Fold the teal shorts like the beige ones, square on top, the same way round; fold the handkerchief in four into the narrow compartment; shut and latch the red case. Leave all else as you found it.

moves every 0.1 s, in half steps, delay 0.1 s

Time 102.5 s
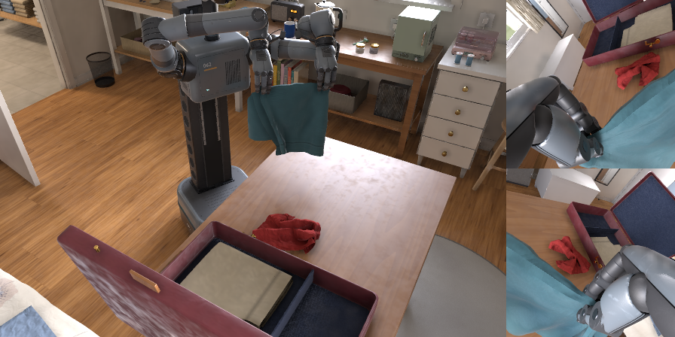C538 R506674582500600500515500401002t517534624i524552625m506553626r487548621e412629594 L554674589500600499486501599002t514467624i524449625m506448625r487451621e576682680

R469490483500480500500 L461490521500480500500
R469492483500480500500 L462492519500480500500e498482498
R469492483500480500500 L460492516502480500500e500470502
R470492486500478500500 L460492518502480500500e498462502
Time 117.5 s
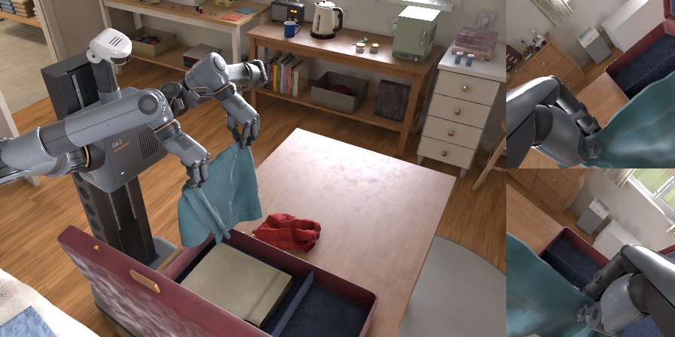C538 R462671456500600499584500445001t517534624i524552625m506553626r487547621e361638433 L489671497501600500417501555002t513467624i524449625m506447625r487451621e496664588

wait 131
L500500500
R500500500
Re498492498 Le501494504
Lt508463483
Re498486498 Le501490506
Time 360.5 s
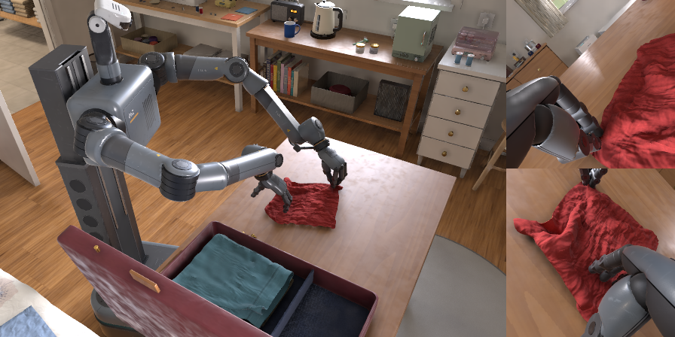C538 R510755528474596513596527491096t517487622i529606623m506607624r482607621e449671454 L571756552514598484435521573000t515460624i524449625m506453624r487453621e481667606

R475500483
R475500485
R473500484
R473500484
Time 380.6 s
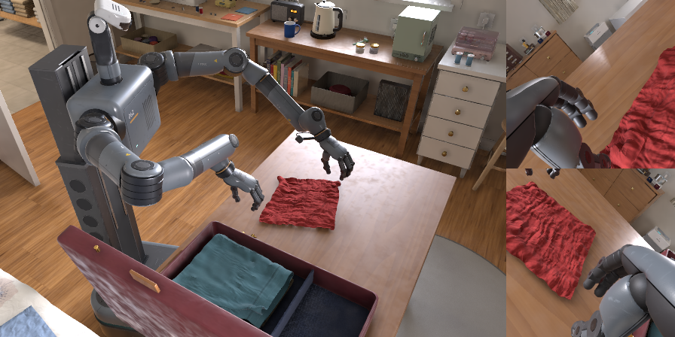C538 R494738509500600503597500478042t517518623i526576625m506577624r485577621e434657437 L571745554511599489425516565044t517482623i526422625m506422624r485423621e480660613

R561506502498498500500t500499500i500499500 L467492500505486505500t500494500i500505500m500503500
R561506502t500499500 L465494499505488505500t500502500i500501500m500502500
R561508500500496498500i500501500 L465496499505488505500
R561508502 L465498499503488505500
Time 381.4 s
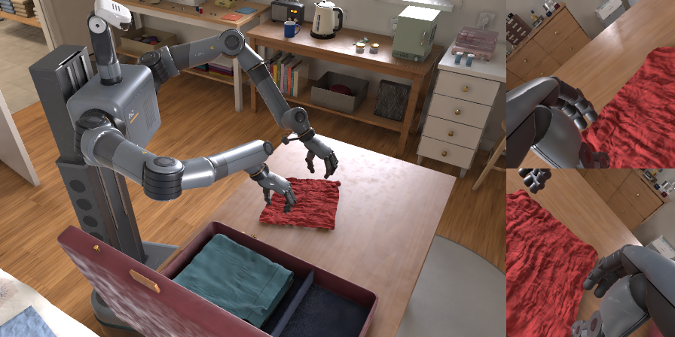C538 R520743510500600501598500482042t517518623i526576625m506576624r485576621e444663447 L555745554505600496413506549042t517482623i526424625m506424625r485423621e478644614

R555526501 L464516499503488505500
R555528503498498498500 L465520501503488505500e500498502
R544524503 L471516502503490505500e499500506
R530518502500498498500 L479512502502492502500
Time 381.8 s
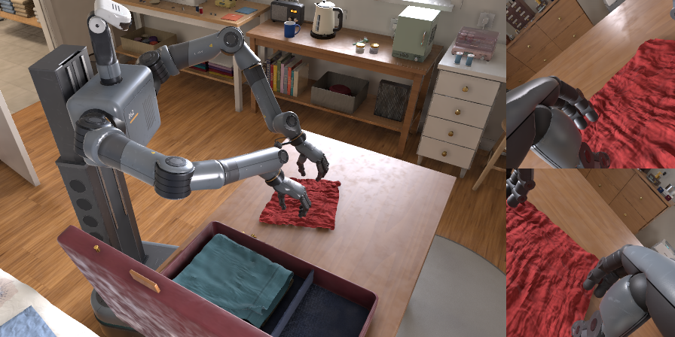C538 R532748510501600500599499483042t517518623i526576625m506576624r485576621e449667454 L548749555502600499409502541042t517482623i526424625m506424625r485423621e477643614

R514510501 L488506500
hold
hold
hold
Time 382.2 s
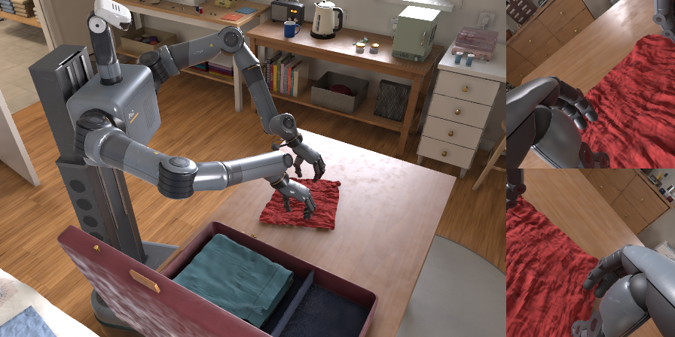C538 R534750510501600500599499484042t517518623i526576625m506576624r485576621e449669455 L546750555502600499408502540042t517482623i526424625m506424625r485423621e477644615

R500506500 L502506500
R500514500 L500514500
R500522500 L500522500e505528507
R500528500 L500526498e503536515
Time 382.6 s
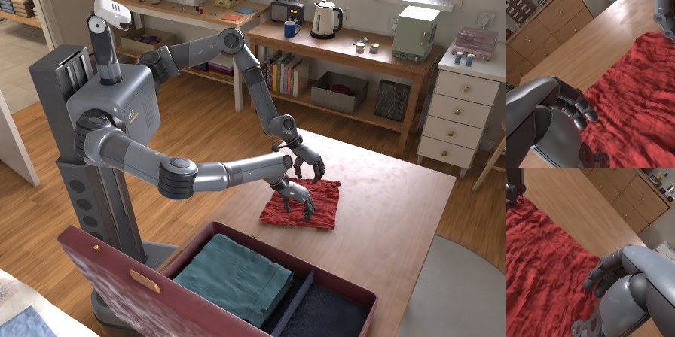C538 R534752510502600500599498484042t517518623i526576625m506576624r485576621e449669455 L547752555502600499408502540042t517482623i526424625m506424625r485423621e478645615

R500530500 L500530500e503542517
R500530500 L500528502e501538515
R500524500 L500522502e499532514
R498516498 L500514500e500524508
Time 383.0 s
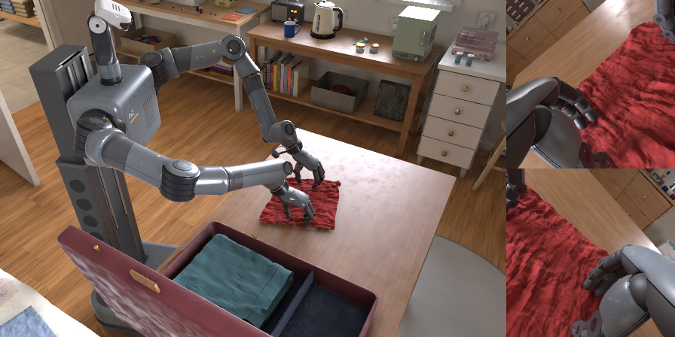C538 R534759510502600500599499484042t517518623i526576625m506576624r485576621e450673457 L547758555502600499408502540042t517482623i526424625m506424625r485423621e478655619

R498508500 L500508500e499510506
Le500504502
hold
hold
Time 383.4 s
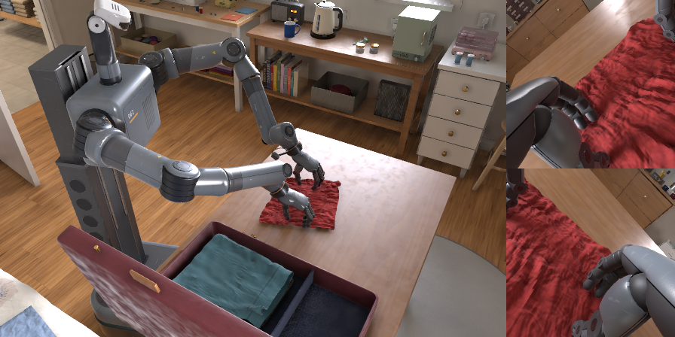C538 R534759510502600500599498484041t517518623i526576625m506576624r485576621e450674457 L547759555502600499408502540041t517482623i526424625m506424625r485423621e478656619

R502504500499500504500 L500504498501500506500t500501501
R502504498500500508500 L500504498504500509500e504488482
hold
L500504500502500502500
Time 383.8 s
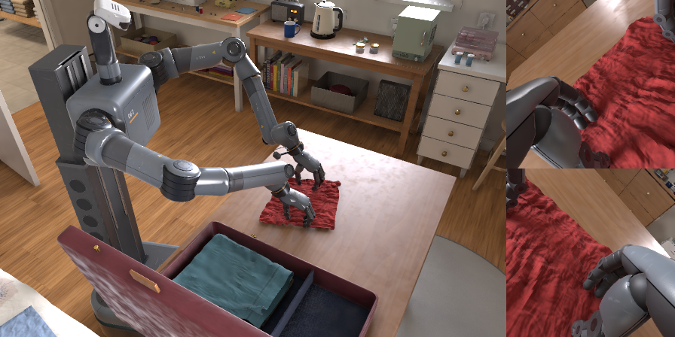C538 R534759510499600501599502484041t517518623i526575625m506576624r485576621e450674458 L547759555498600501408498540042t517483624i526424624m506424625r485423621e479654617

R500504500500500502500i500501500
hold
hold
R498504500500500500500t500503500i500498500m500498500r500497500 L500504500500500500500t500496499i500502500m500503500r500503500
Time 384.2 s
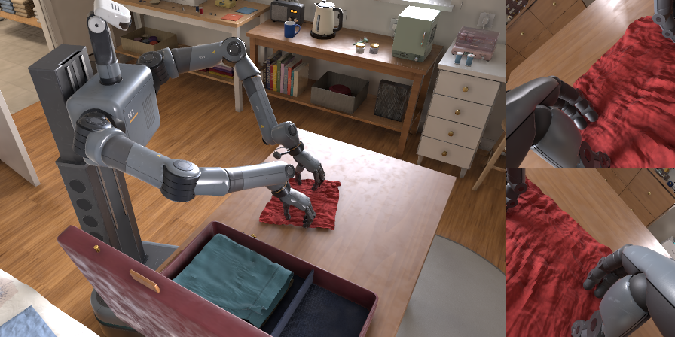C538 R534759510498600500599502484041t517518623i526575624m506576624r485576621e450674458 L547759555498600501408498540042t517483624i526424624m506424625r485423621e479654617

Rt500505500i500496500m500496500r500495500 Lt500494499i500504500m500505500r500506500
R500504500500500500500m500496500r500495500 L498504500498500500500i500504500m500505500
Rt500504500i500496500m500496500r500495500 Lt500496500i500504500m500505500r501506500
Rt500503500i500496500m500496500r500495500 Lt500497500i500504500m500505500r501506500
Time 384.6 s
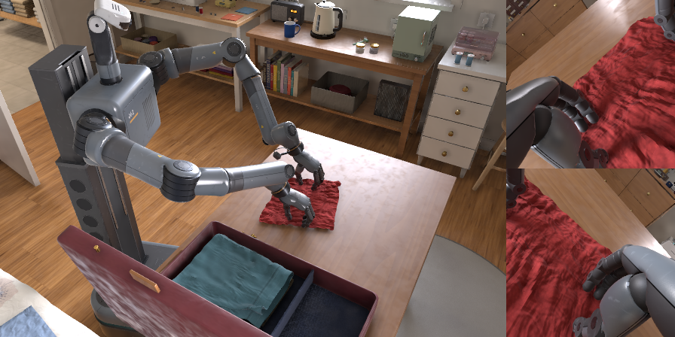C538 R534759510499600501599501484034t517522623i526572624m506572624r485571621e450674458 L547759554499600500408499540033t517478623i526428624m506429624r485429621e479655617

Rt500503500i500496500m500496500r500495500 L500502502t500497500i500504500m500505500r501506500
Rt500504500i500496500m500496500r500495500 Lt500497500i500504500m500505500r501506500
Rt500504500i500496500m500496500r500495500 Lt500497500i500504500m500505500r501506500
Rt500504500i500496500m500496500r500495500 Lt500497500i500504500m500505500r501506499
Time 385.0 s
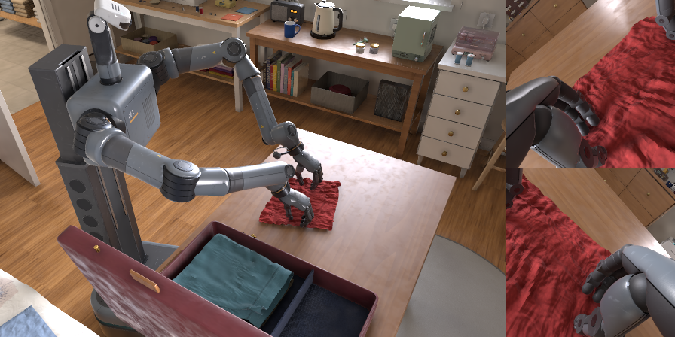C538 R534759510499600501599501484024t517527623i525567624m506566624r486564621e450674458 L547759555499600500408499540023t517474623i525433624m506436625r486437621e478655618

Rt500504500i500496500m500496500r500495500 Lt500496500i500504500m500505500r501506499
Rt500504500i500496500m500496500r500495500 Lt500496500i500504500m500505500r501506500
Rt500504500i500496500m500496500r500495500 Lt500496500i500504500m500505500
Rt500504500i500496500m500496500r500495500 Lt500496500i500504500m500505500r500505500
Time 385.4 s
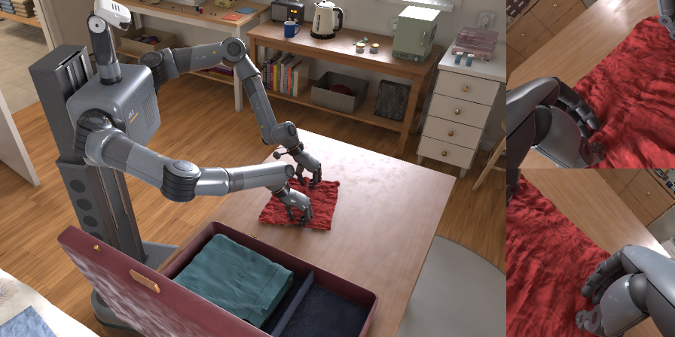C538 R534759510499600501599501484016t517531624i525563624m506562624r486559621e450674458 L547759555499600500408499540014t517470623i525437624m506442625r487444621e478655618

Rt500504500i500496500m500496500r500495500 Lt500496500i500504500m500505500r501506500
Rt500504500i500496500m500496500r500494500 Lt500496500i500504500m500505500r500506500
Rt500504500i500496500m500496500r501494500 Lt500496500i500504500m500505500r500505500
Rt500505500i500496500m500496500r501494500 Lt500496500i500505500m500505500
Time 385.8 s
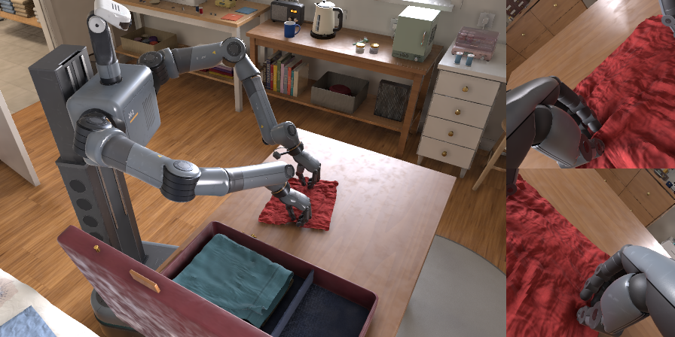C538 R534759510499600501599501484005t517536624i524558624m506556624r487551621e450674458 L547759555499600500408499540003t517465623i524442625m506449625r487451621e478655618

Rt500505500i500496500m500496500 Lt500496500i500505500m500504500
Rt500505500i500495500m500495500 Lt500495500i500505500
Rt500505500i500495500m500495500 Lt500495500i500505500
Rt500506500i499494500m500495500 L500504500t500494499i500505499
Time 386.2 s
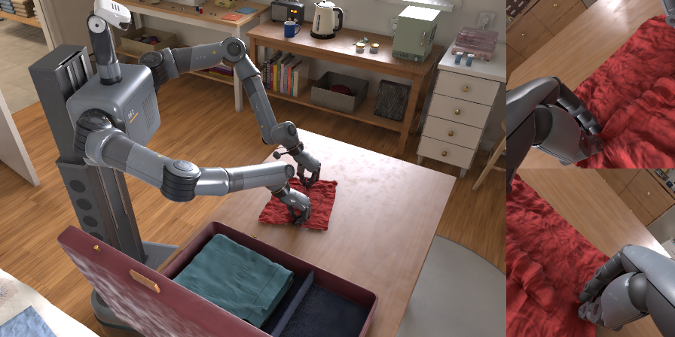C538 R534759510499600501599501484000t517539624i524554625m506552625r487547621e450674458 L547759555499600500408499540000t517463624i524447625m506451625r487453621e478655618

Rt500503499i499493498m500495499 Li500503499m500503499
Rt501511497m500496498 Lt501487496i499507498m500505498
Rt502519493i499489496m500494497 Lt502481493i499511496m500507497
Rt503525491i499487495m500492496 Lt502478492i499512495m500507496
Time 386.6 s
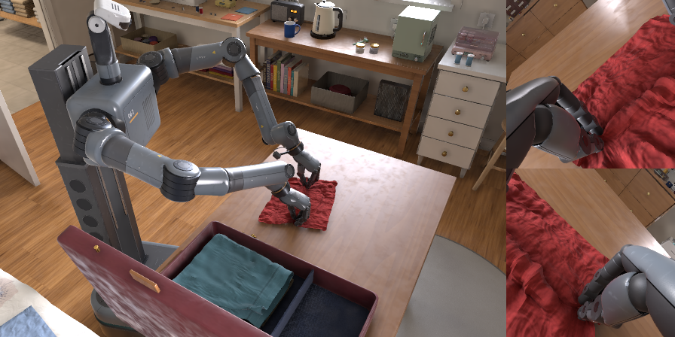C538 R534759510499600500599501484000t516538625i524553625m506551625r487547621e450674458 L547759555499600500408499540000t517462624i524448625m506451626r487453621e478655618

R498504500t503524491i499487495m500493496r500501500 Lt502479492i499511495m500506496r500499500
R496504501500500502500t502513495i500495498m500500498r499507500 L496504501502500502500t501489495i500502498m500499498r499493500
R493504503t501497498i501507499m500510499r499515500 L493502503t500504499i501491500m500490499r498483502
R491504502t501488499i501513500m500510499r498517500 L491502502t500512500i501486501m500485500r498483500e498506510
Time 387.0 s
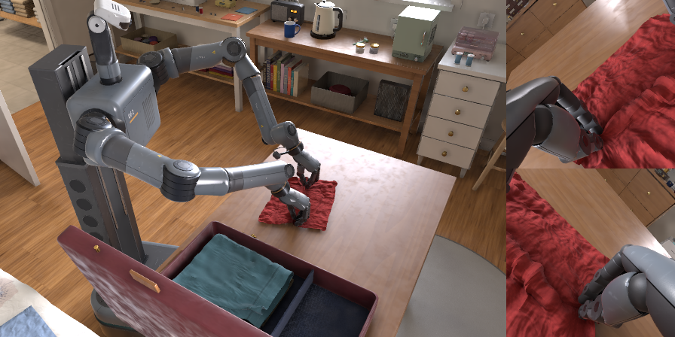C538 R533759510498600500599502484000t516539624i524554625m506554624r487554621e450674458 L546759555498600501408498540000t517460623i524445625m506448624r487445622e478654617

R489502502t501485500i501515500m500514500 L491502502t500515501i501486500m500484500r499488500e497512514
R491502502t500489500i501514499m500509500r499507500 L491502502t500510500i501487499m500490500r499495499e498508510
R494502501t500496500i501510499m500505500 L494502501i501491499m500496500e499504506
R494502501 L494502501i501493500
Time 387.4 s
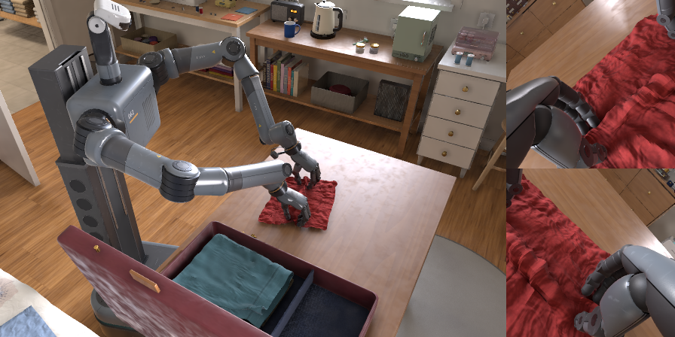C538 R531759511498600500599502484026t517526623i526570624m506567624r486567621e450673457 L544759555498600501408498540026t517474623i526431624m506433624r486433621e478655620

R492502500i500500501 L493500503t499500500i500497500
Rt500504500i500502501r500498500 Lt500497500i500497500r500502500
Rt500509498i500499500m500499500 Lt500492499i500502500m500502500
Rt501513497i500495499m500497499 L500502498t501486497i499507500m500503499
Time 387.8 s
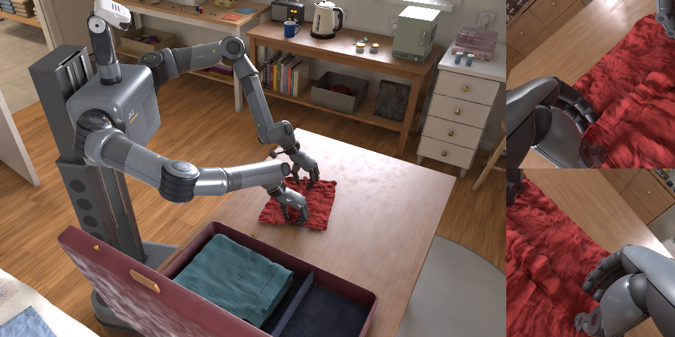C538 R530759511498600500599502484023t517530623i526572624m506567624r486566621e449673456 L543759556498600501408498540024t517471623i526428624m506433624r486435621e477656621

Rt501511497 Lt501485496i499509499m500504499
Rt500505499r500499500 Lt500507501i500503500m500499500r500498500
Rm500499500 Li500500501
Rt500497501i500500501r500498500 Li500498502
